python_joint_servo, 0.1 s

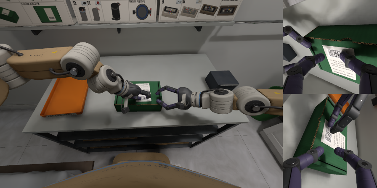R joints 75 54 -107 124 -4 -14 101, 390 -83 885, 40 79 -47, 65 12 75, 19, tips 0 -20 146, 0 16 146. L joints 85 19 -88 112 -59 -24 78, 389 -11 884, 28 -52 -81, 18 86 -48, 28, tips 0 27 148, 0 -18 146. Torso joints 452. Base. Head 0 54. Camera 99 -2 1311, 59 0 -81, 0 -100 0
right.servo_j([1.310, 0.951, -1.864, 2.165, -0.072, -0.249, 1.758])
right.gripper.move(0.019)
right.move_thumb(0.000, -0.020, 0.146)
right.move_index(0.000, 0.016, 0.146)
left.servo_j([1.475, 0.333, -1.530, 1.963, -1.038, -0.419, 1.364])
left.gripper.move(0.028)
left.move_thumb(0.000, 0.027, 0.148)
left.move_index(0.000, -0.018, 0.146)
torso.move(0.452)
base.move(0.000, 0.000, 0.000)
head.move(-0.001, 0.941)

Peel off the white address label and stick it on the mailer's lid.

right.servo_j([1.354, 0.997, -1.848, 2.201, -0.116, -0.229, 1.795])
right.gripper.move(0.027)
right.move_thumb(0.000, -0.022, 0.146)
right.move_index(0.000, 0.022, 0.146)
left.servo_j([1.520, 0.405, -1.492, 2.028, -1.079, -0.360, 1.395])
left.gripper.move(0.038)
left.move_thumb(0.000, 0.033, 0.148)
left.move_index(0.000, -0.023, 0.146)
head.move(0.002, 0.941)
